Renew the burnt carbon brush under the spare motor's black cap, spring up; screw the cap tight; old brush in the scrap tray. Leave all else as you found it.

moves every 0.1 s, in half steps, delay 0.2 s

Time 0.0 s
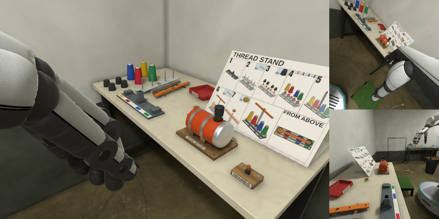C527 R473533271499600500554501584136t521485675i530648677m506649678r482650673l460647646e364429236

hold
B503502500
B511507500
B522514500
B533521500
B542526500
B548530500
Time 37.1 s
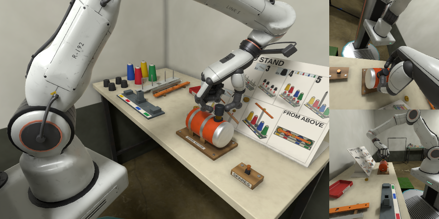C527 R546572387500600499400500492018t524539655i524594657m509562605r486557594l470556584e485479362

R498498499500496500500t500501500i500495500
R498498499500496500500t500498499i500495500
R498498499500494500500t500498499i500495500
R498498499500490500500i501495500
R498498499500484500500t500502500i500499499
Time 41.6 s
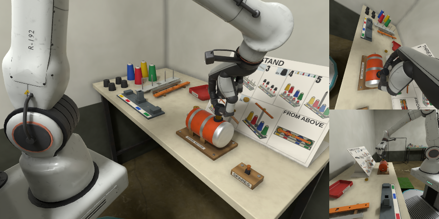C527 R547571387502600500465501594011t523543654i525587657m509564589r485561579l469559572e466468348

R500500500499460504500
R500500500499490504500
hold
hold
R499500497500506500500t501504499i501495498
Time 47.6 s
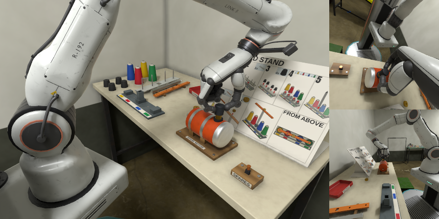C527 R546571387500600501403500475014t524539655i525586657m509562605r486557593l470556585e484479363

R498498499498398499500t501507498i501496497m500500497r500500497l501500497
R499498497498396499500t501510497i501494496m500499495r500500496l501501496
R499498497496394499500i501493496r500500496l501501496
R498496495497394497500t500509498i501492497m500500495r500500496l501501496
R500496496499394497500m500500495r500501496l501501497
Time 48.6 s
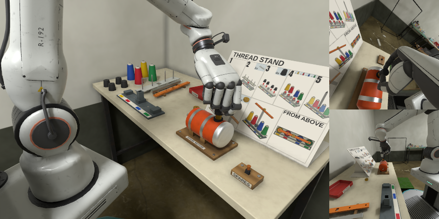C527 R547571386499600500557500418010t524542655i525585657m509561594r486558584l470558576e448464353

R497498497501412498500
R497498497501426496500
R497500497503432497500t500508497m500502498r499502499l500500499
R497500497503444499500
R497500497503458499500
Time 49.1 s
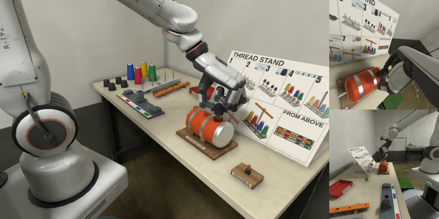C527 R547571386499600499599501484010t525543655i525586657m509563590r486559580l469559573e431464341

R497500497503466497500
R497500497503468499500
R497500497503470499500
R499500497503468499500
R497500497502468501500
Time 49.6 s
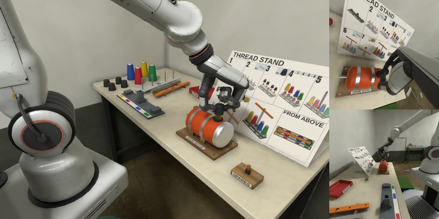C527 R547571386500600499598501519010t525544654i525587657m509564589r485561580l469559573e428464341

R497500497500470500500
R499500497502468501500
R499500497502468501500
R499500497503468499500
R499500497503468499500
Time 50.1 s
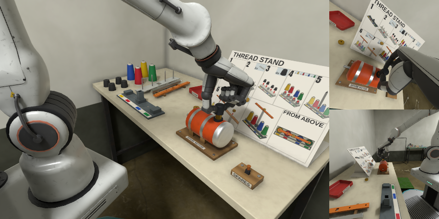C527 R547571386500600499588501548010t525544654i525587657m509564589r485561580l469559573e429464342

R499498497502468501500
R499500497502460501500
R498500499502450501500t499506498r500501499
R498498499502446501500
R499498497501442503500
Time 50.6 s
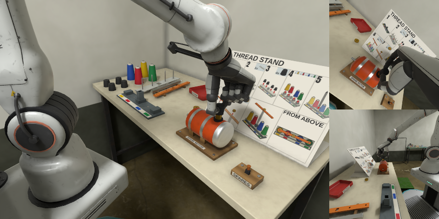C527 R548571387501600499564500577010t524544654i525587657m509564589r486561580l469559573e437463344

R499500497501430503500
R500500500501418503500
R500498500501408503500
R498496499499402502500
R498496499499398504500
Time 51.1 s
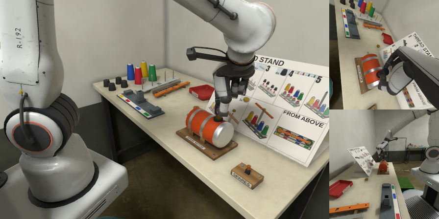C527 R547571387501600500498500600010t523544655i525587657m509564589r486561579l469559572e457466346

R498496499499396504500t501507497i502490495
R499496502499428504500
R499498502498470506500
hold
hold
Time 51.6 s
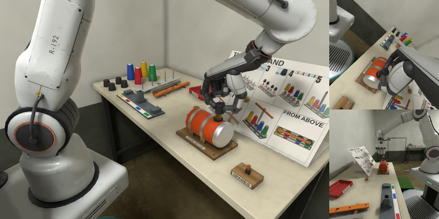C527 R547570387501600500432501573011t523543654i525586657m509564589r486561579l469559572e475472351

R498490499
R498482499
R498470499
R501462498500504500500
R507454494500522500500i501492497
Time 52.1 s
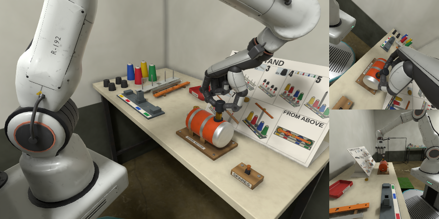C527 R547567387500600500432500574011t523543654i525586657m509564589r486561579l469559572e475472351

R516460485500542500500
R534476472501556498500
R548494463503562499500
R554508458503562499500
R554516458501562498500
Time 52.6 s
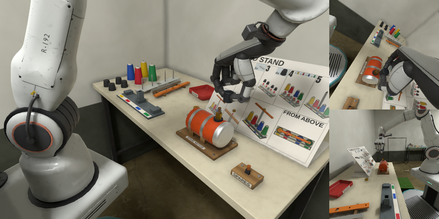C527 R554559382499600500466500594011t523543654i525586657m509564589r486561579l469559572e470470347

R546530462499562497500
R540544468500562496500
R525558479500562496500
R512566490500562496500
R501570496500564496500
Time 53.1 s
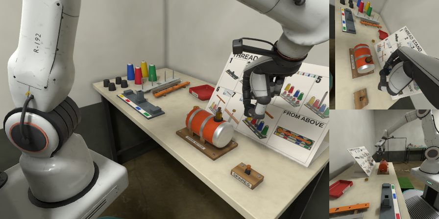C527 R566569373498600500524501597011t523543654i525586657m509564589r486561579l469559572e467468343

R498570499500562496500
R497572501500562496500
R498572499498560495500
R496570499498542495500
R496566500498524495500
